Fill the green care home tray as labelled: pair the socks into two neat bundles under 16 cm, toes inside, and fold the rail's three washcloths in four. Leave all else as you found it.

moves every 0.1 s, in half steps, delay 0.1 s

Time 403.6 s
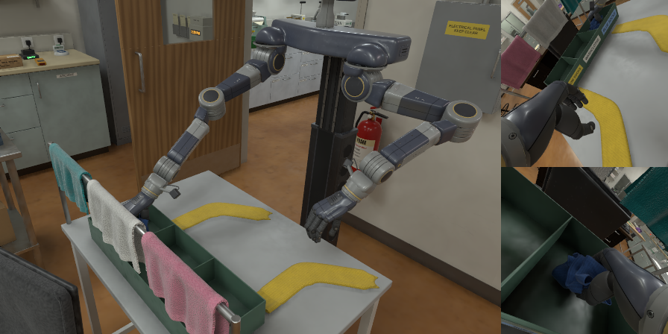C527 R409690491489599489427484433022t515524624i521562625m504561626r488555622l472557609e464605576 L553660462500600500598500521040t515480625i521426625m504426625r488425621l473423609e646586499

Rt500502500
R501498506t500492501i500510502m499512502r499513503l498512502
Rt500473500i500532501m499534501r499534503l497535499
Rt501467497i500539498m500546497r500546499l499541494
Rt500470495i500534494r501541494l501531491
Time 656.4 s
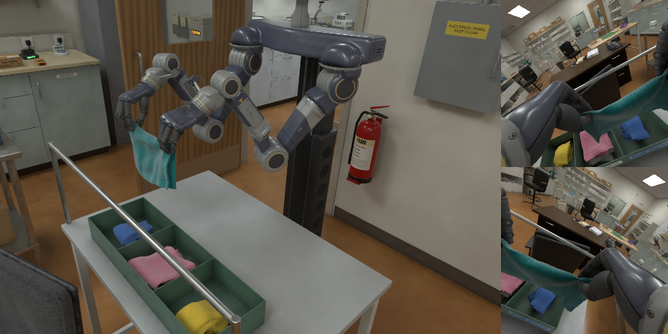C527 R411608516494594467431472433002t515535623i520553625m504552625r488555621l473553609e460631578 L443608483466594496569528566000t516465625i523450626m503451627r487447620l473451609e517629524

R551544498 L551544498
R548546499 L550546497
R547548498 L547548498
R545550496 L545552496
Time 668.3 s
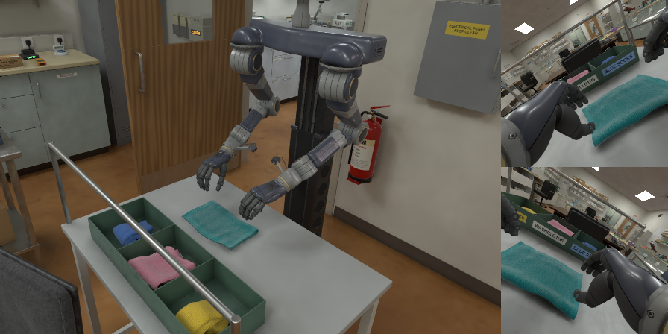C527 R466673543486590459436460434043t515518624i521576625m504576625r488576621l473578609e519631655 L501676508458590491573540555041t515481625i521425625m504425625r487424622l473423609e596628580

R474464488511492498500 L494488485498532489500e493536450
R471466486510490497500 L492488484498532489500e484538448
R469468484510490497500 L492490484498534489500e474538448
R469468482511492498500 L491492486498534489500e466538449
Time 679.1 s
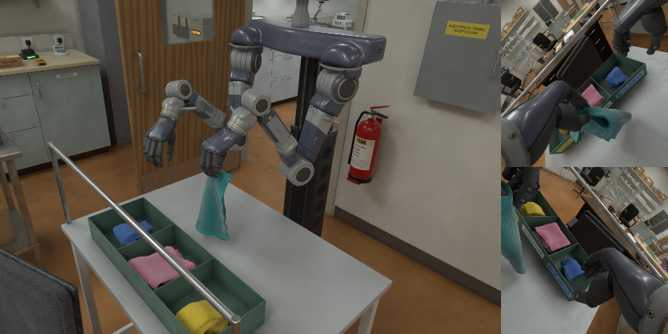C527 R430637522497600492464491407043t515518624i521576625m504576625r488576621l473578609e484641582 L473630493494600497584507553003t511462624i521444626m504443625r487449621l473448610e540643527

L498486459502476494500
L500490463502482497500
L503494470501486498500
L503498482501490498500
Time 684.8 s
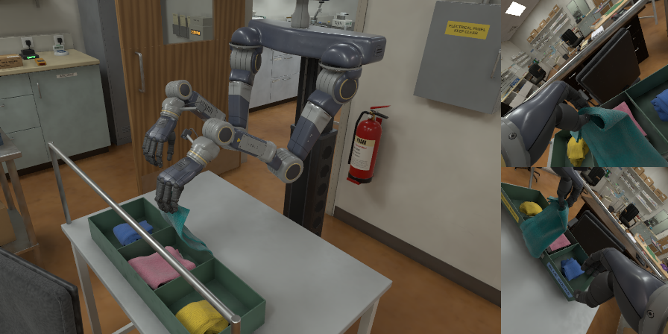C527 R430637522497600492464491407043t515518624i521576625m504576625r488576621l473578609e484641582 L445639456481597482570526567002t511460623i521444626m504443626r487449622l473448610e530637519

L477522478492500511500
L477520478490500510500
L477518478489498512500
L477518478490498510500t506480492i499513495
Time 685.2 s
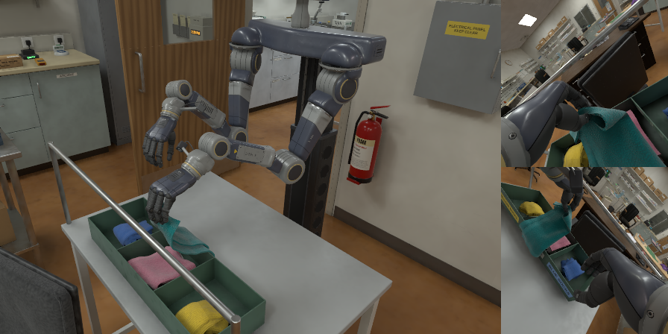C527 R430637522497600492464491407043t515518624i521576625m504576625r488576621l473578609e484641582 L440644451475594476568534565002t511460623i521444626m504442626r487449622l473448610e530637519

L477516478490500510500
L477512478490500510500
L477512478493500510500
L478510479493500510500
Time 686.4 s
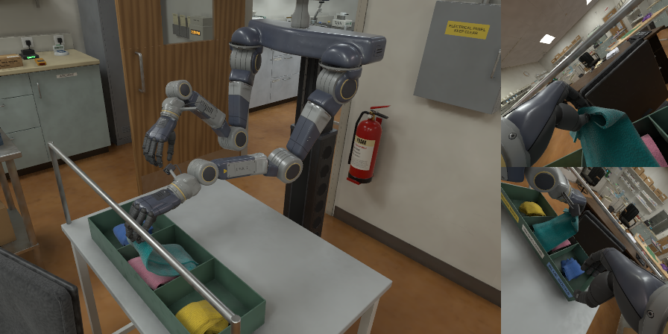C527 R430637522497600492464491407043t515518624i521576625m504576625r488576621l473578609e484641582 L429650440463586464562552559002t511460623i520444626m504442626r487449622l473448610e528635517

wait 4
L500500500
L497500498499500502500
L493500492496500505500
L492500491495500504500
L492500491495500504500
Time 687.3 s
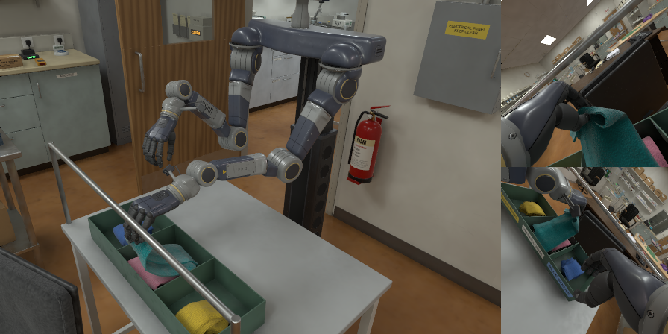C527 R430637522497600492464491407043t515518624i521576625m504576625r488576621l473578609e484641582 L428650439461585464561553559002t511460623i520444626m504442626r487449622l473448610e528635516

L492500494496500505500
L494500495496500505500
L495498496
hold
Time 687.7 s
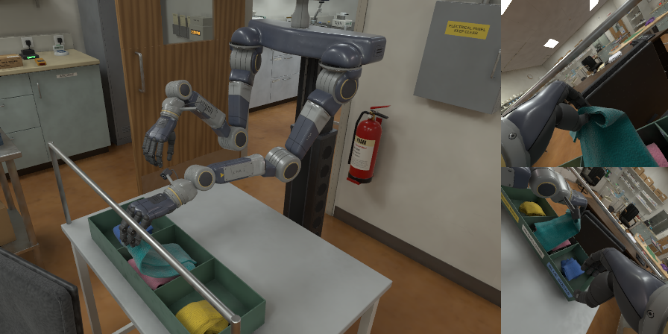C527 R430637522497600492464491407043t515518624i521576625m504576625r488576621l473578609e484641582 L425651437459583461560556557002t511460623i520444626m504442626r487449622l473448610e526634516

L500498500499500502500
hold
hold
hold
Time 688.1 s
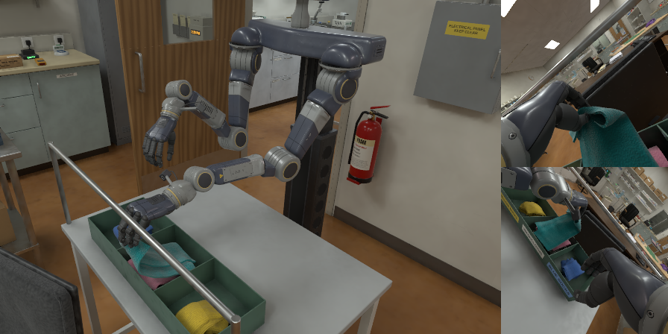C527 R430637522497600492464491407043t515518624i521576625m504576625r488576621l473578609e484641582 L425651437458582460559557556002t511460623i520444626m504442626r487449622l473448610e526633516

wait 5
L503498502
L506500505501500498500
L510500507504500495500
L511502508506498495500
L513504512506500495500
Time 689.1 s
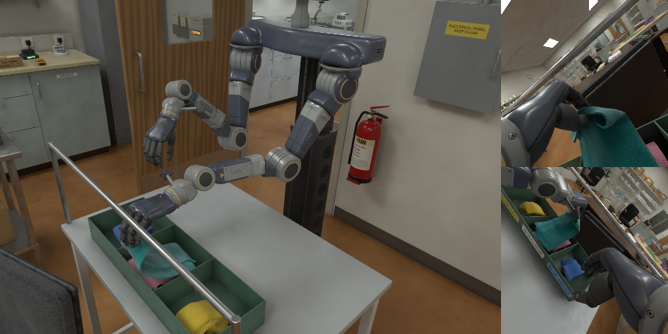C527 R430637522497600492464491407043t515518624i521576625m504576625r488576621l473578609e484641582 L426651438461584462560554558002t511460623i520444626m504442626r487449622l473448610e527634516

L517506518509500492500
L520506517510500490500
L518510519510500490500
L520514517510500487500
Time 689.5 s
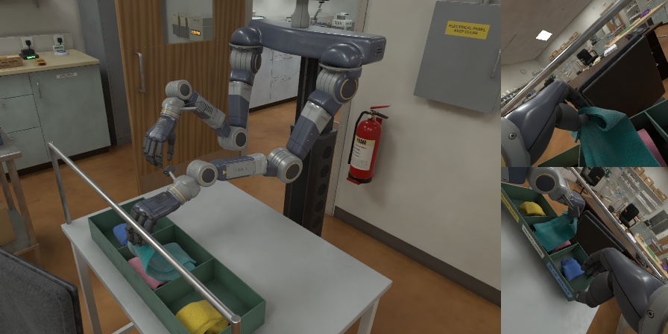C527 R430637522497600492464491407043t515518624i521576625m504576625r488576621l473578609e484641582 L430653441466588468564547561002t511460623i520444626m504442626r487449622l473448610e528635516

L518514519510500487500
L517514518511500488500
L515516516511500488500
L516518515510500490500
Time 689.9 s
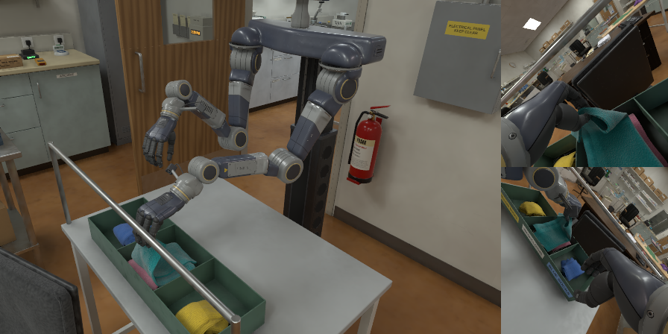C527 R430637522497600492464491407043t515518624i521576625m504576625r488576621l473578609e484641582 L434657445475594476568535565002t511460623i520444626m504442626r487449622l473448610e528635517

L518520516510500490500
L520520517511500488500
L520520517511500488500
L518522519511500488500
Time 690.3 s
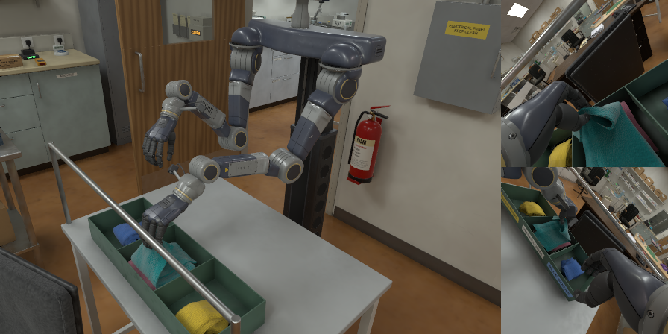C527 R430637522497600492464491407043t515518624i521576625m504576625r488576621l473578609e484641582 L437662448482597483570525567002t511460623i520444626m504442626r487449621l473448610e529636517

L518524519511500488500
L520524517511500488500
L521526518511500488500
L521526518511500488500
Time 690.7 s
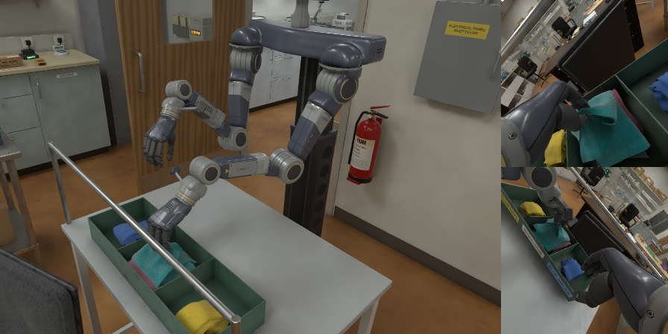C527 R430637522497600492464491407043t515518624i521576625m504576625r488576621l473578609e484641582 L442667453490599491572513569002t511460624i520445626m504443626r487449621l473448610e529636518

L518524519510500490500
L517520518510500490500
L517518518510500490500t506479492
L515514514506500492500
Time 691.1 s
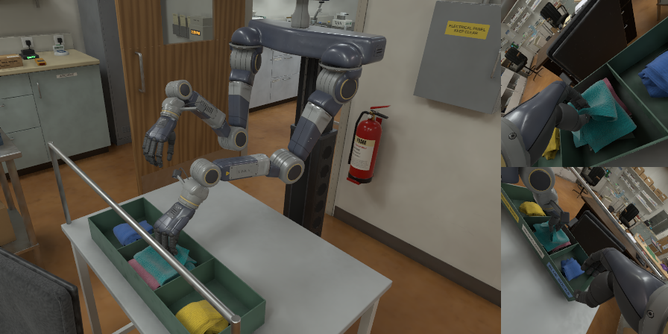C527 R430637522497600492464491407043t515518624i521576625m504576625r488576621l473578609e484641582 L446673457498600499572502569002t511461624i520445625m504443625r487449621l473448610e530636518

L512512511505500494500
L508506506504500495500r501501500
L505502504
L503500502
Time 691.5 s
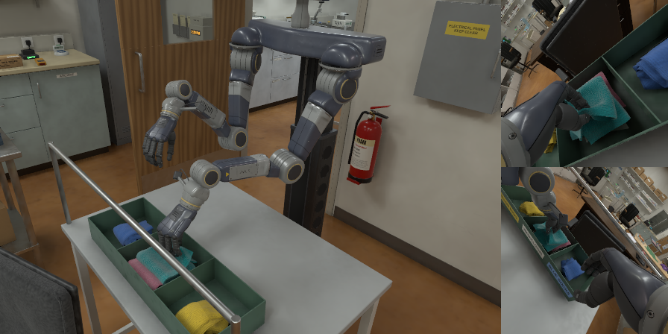C527 R430637522497600492464491407043t515518624i521576625m504576625r488576621l473578609e484641582 L448675458503600502572497569002t511461624i520445625m504443625r487449621l473448610e530636518

Lr500501500
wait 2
L503502502
L503504502
L503506502
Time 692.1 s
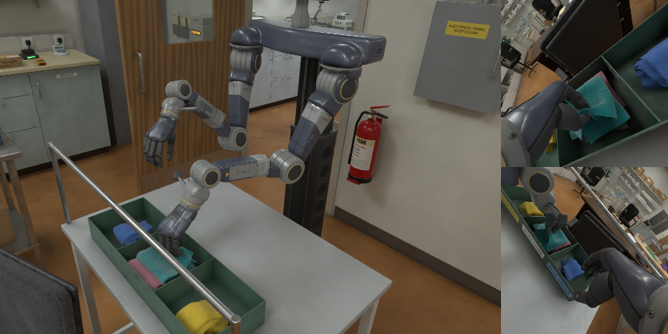C527 R430637522497600492464491407043t515518624i521576625m504576625r488576621l473578609e484641582 L448676459503600502572497569002t511461624i520445625m504443625r488450622l473448610e530637518

L502506501
L502504501
hold
hold
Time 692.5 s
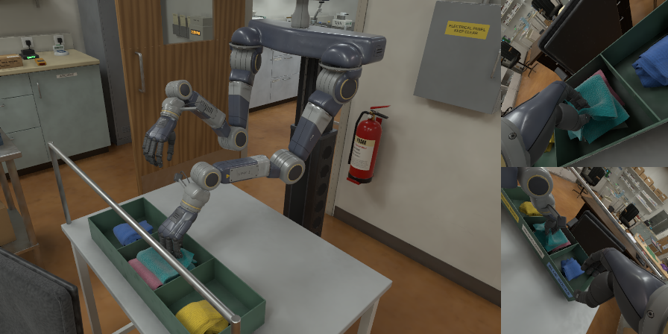C527 R430637522497600492464491407043t515518624i521576625m504576625r488576621l473578609e484641582 L448677459503600502572497569002t511461624i520445625m504443625r488450622l473448610e530637519

L503496502
Lt506485494i500508497m500503498r500497500l499497500
L502496504t505501498i501496499m500494499r500491500l498489501
L504496505t504514501i500486500m500488500r500481501l500482500
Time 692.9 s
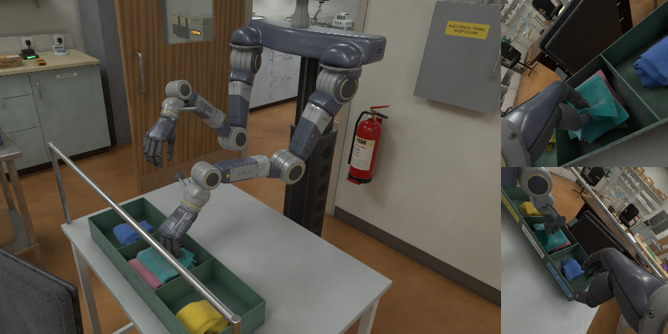C527 R430637522497600492464491407043t515518624i521576625m504576625r488576621l473578609e484641582 L448677459503600502572497569003t511461624i521445625m504442625r488448622l472446610e530637519

L505494504t503517501i500484500m500487500r500485500
Lt501516501i500487500r500490499
L503496502t500507500i500495500r500495499l500495499
L505496504t500502500
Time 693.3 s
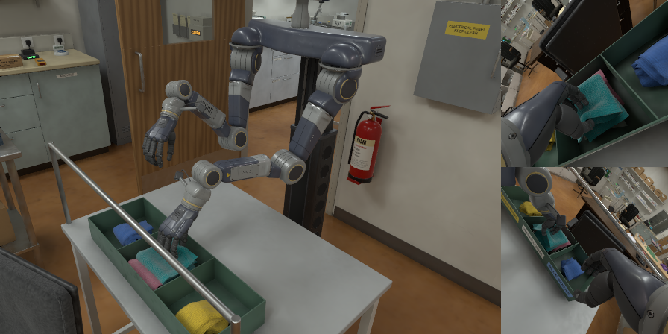C527 R430637522497600492464491407043t515518624i521576625m504576625r488576621l473578609e484641582 L449676459503600502572497569034t515478624i521428625m504429625r487431621l472429610e531637519

L504494505i500501500
L502494504t500499500l500499500
L503494502
hold
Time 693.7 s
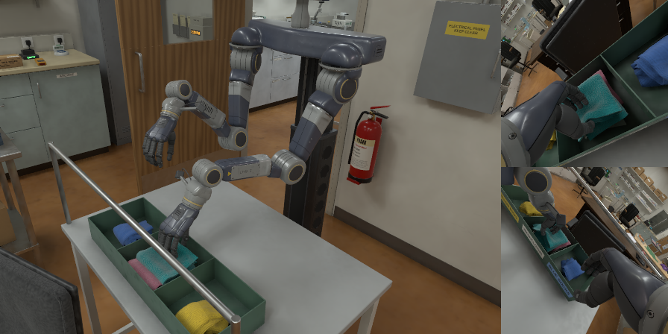C527 R430637522497600492464491407043t515518624i521576625m504576625r488576621l473578609e484641582 L449675460503600502572497569035t515478624i521428625m504428625r487429621l472426609e531638519

L503496502
hold
hold
hold
Lt500509500i500491500m500492500r500490500l501493500
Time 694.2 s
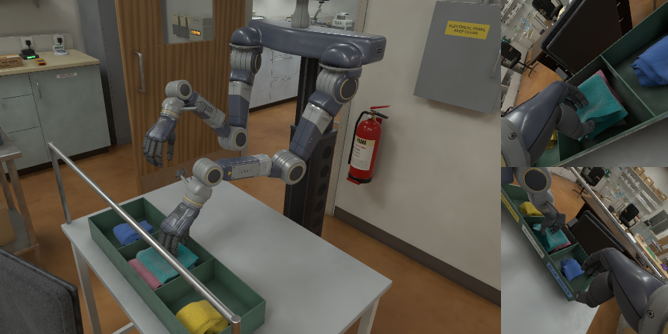C527 R430637522497600492464491407043t515518624i521576625m504576625r488576621l473578609e484641582 L449675460503600502572497569035t515478624i521428625m504428625r487429621l472426609e531638519

L503496502t500513500i500487500m500488500r500487500l500488500
L505494504r500489500
L505494504i500495500
L504496505m500498500l500498500
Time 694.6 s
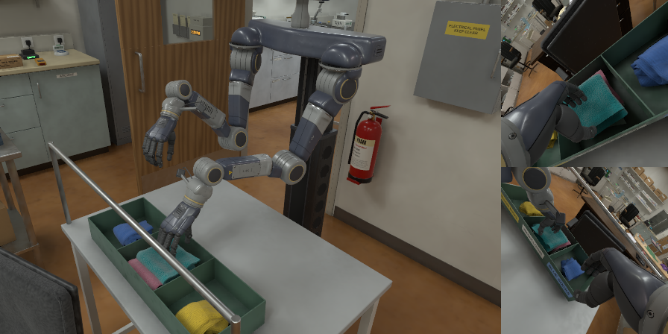C527 R430637522497600492464491407043t515518624i521576625m504576625r488576621l473578609e484641582 L450674460503600502572497569058t515489624i521416625m504417625r487416621l472415609e531638520

L504496505
L503494502
L503494502
L505494504
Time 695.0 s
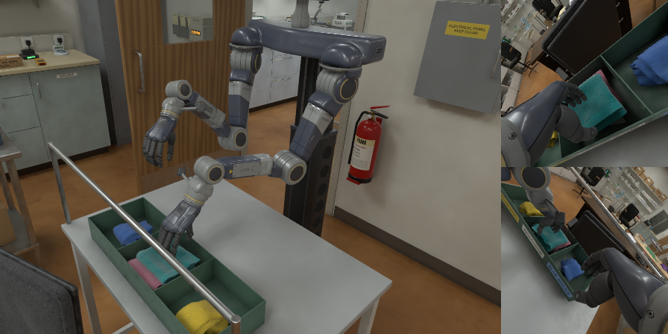C527 R430637522497600492464491407043t515518624i521576625m504576625r488576621l473578609e484641582 L450673461503600502572497569060t515491624i521416625m504416625r487415621l472413609e532638520

hold
hold
hold
L503492502t500502500i500498500m500498500r500498500l500498500
L506482505t500510500i500490500m500490500r500490500l500492498
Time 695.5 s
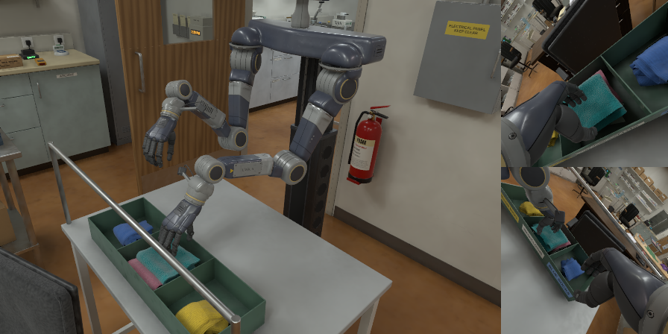C527 R430637522497600492464491407043t515518624i521576625m504576625r488576621l473578609e484641582 L451673461503600502572497569060t515491624i521416625m504416625r487415621l472413609e532638520

L511468508499500502500l500492498
L514456511496500505500
L520446513496502505500l500498499
L526442512498504503500
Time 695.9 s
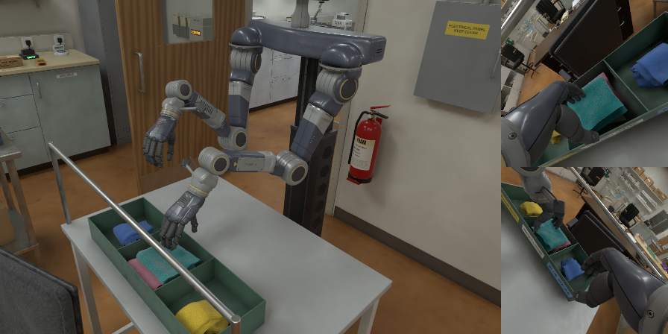C527 R430637522497600492464491407043t515518624i521576625m504576625r488576621l473578609e484641582 L453665463500600500572499569079t515500624i521406625m504406625r487406621l472405607e533639521

L534442508498506503500
L542446504498508503500
L550448500498508503500
L554448495498508503500
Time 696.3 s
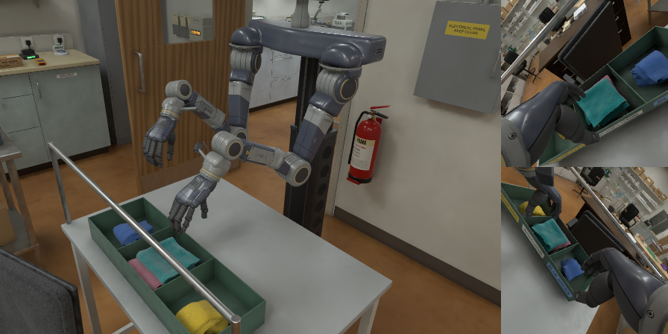C527 R430637522497600492464491407043t515518624i521576625m504576625r488576621l473578609e484641582 L462652464497600498576503565080t515501624i521406625m504406625r487406621l473407608e537641521

L556452492496510505500
L558454493496510505500
L558458493498510503500
L556460492499512502500
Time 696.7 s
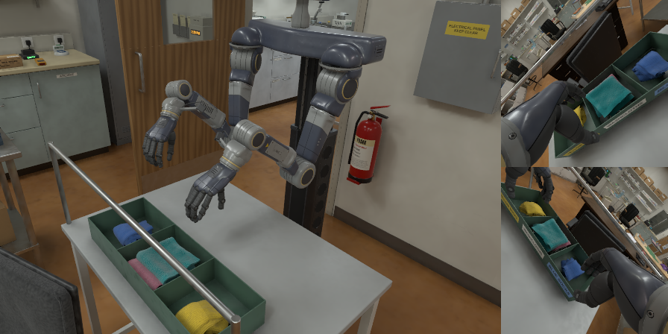C527 R430637522497600492464491407043t515518624i521576625m504576625r488576621l473578609e484641582 L473643462494600496580507560080t515501624i521406625m504406625r487406621l473407608e540642521

L558462489499512502500
L558464489499512502500
L553470490499512502500
L547476490499510502500
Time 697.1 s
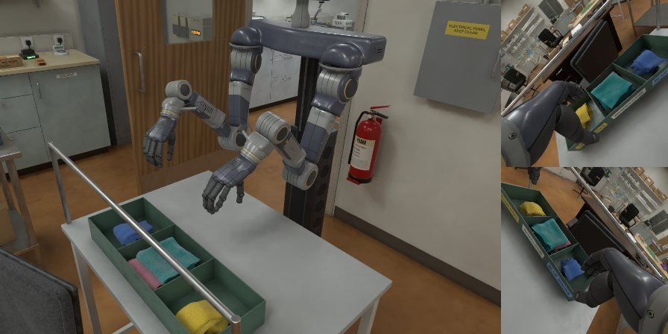C527 R430637522497600492464491407043t515518624i521576625m504576625r488576621l473578609e484641582 L485635460492600495585509552080t515501624i521406625m504406625r487406621l473407608e541642518

L533486492499508502500
L520492497
hold
L502498501
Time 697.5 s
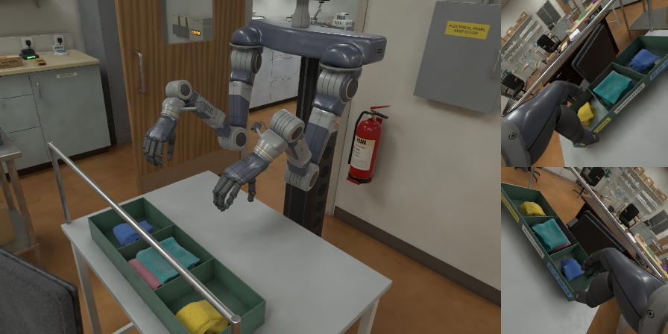C527 R430637522497600492464491407043t515518624i521576625m504576625r488576621l473578609e484641582 L491632458491599495587511548080t515501624i521406625m504406625r487406621l473407608e542641516

L502498501
hold
R502498504t500496500i500503500m500504500r500504500l500504500 Lt500504500i500496500m500496500r500496500l499494498
R504498508497500500500t500488500i500512500m500512500r500512500l500512500 L504498505499500502500t500511499i500491500m500488500r500488500l499488494
R506496512496502502500t500480500i500520500m500520500r500518500l500517497 L508498509498498503500
R512494521493504502500t500476500i500523500m500524500r500524500l500518494 L517500518496498505500t500506499i500494499l499493496
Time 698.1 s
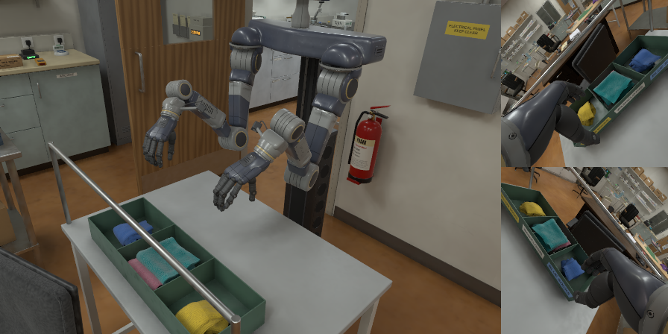C527 R430637522496600491464491407052t515513624i521580626m504581625r488581622l473584610e484642583 L491632458490599495587511548090t515506624i521400625m504401625r487400622l473403606e542642516

R516492529491506506500t500481498m500518499r500516500l500513494 L522500524494498508500r500498500
R516492535491508506500i500508499m500510500r500509500 L525498526494496511500
R518490536489508504500i500504499r500504500 L528498526494496511500
R519490534488508506500m500501500 L526500525494496511500
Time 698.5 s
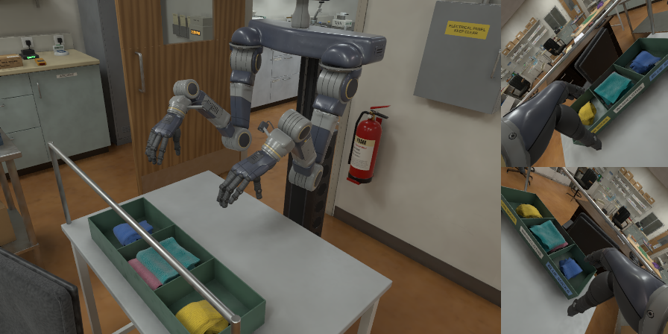C527 R433636527493599486460484410096t515489623i521604625m504605625r487604622l472603603e487645590 L495632462485598491585518549096t515512623i521395624m504394625r487393621l473399604e548645522

R518492533488508506500 L526500525496496509500
R518492533489508504500 L526500525494496508500
R516494535489508504500 L526500525493496510500
R518492533489508504500 L525500526494496511500
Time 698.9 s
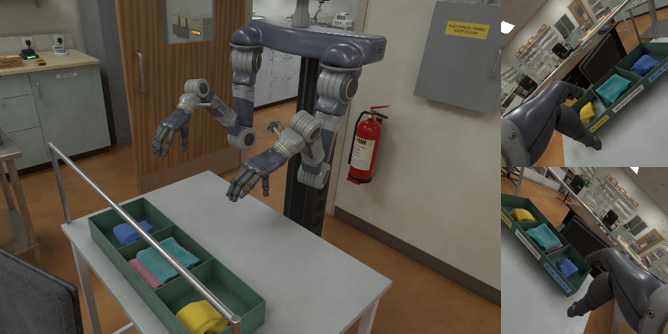C527 R436634534488597478455475414096t515488623i521606624m504606625r487607622l472604602e492648601 L500632467478597486582526551096t515512623i521395624m504394625r487393622l473399604e556648530

R517492530489508504500 L523500522496496509500
R512494524492506504500 L518500516495496506500
R508498516496504502500 L512500511
hold
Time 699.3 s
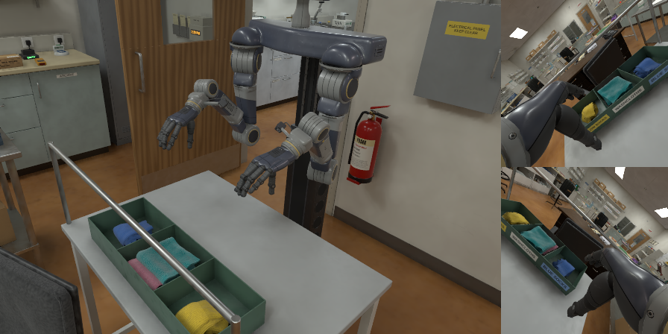C527 R439632540483594471452467419096t515488623i521606624m504606625r487607622l472604602e496649614 L505632472472594481578534552096t515512623i521395624m504394625r487393622l473399604e565649539

R502500501500500500500
hold
hold
hold
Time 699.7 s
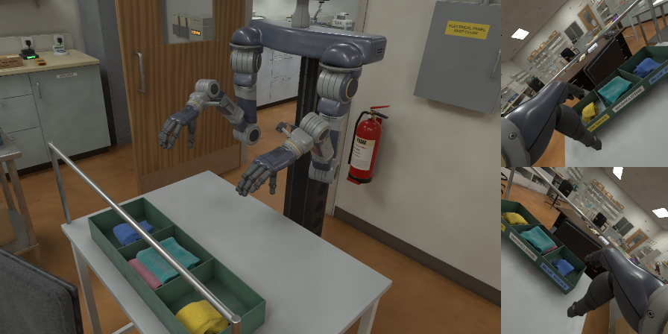C527 R440632541482594471451466420096t515488623i521606624m504606625r487607622l472604602e496649616 L505632472472594481578534552096t515512623i521395624m504394625r487393622l473399604e565649540

hold
hold
hold
hold
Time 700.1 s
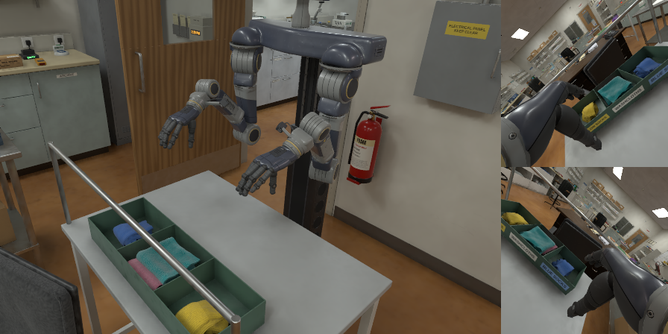C527 R440632541482594471451466420096t515488623i521606624m504606625r487607622l472604602e496649616 L505632472472594481578534552096t515512623i521395624m504394625r487393622l473399604e565649540

hold
hold
hold
hold
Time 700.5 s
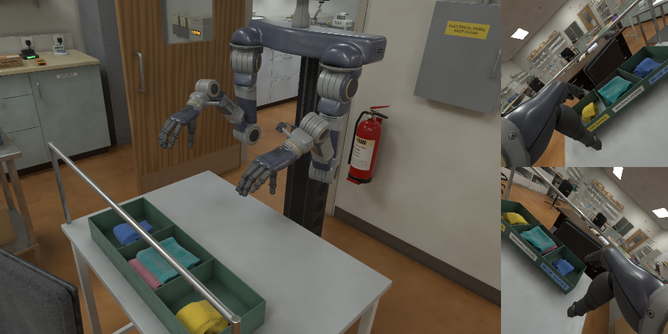C527 R440632541482594471451466420096t515488623i521606624m504606625r487607622l472604602e496649616 L505632472472594481578534552096t515512623i521395624m504394625r487393622l473399604e565649540

hold
hold
hold
hold
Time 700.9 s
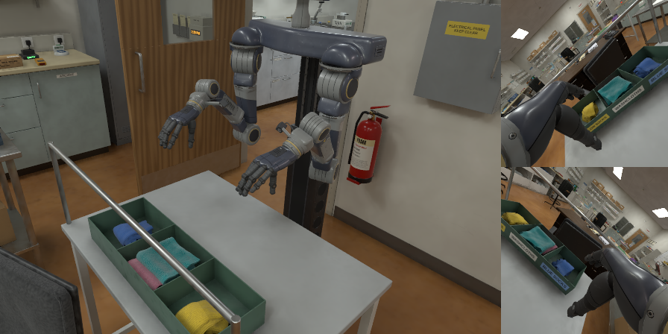C527 R440632541482594471451466420096t515488623i521606624m504606625r487607622l472604602e496649616 L505632472472594481578534552096t515512623i521395624m504394625r487393622l473399604e565649540

done
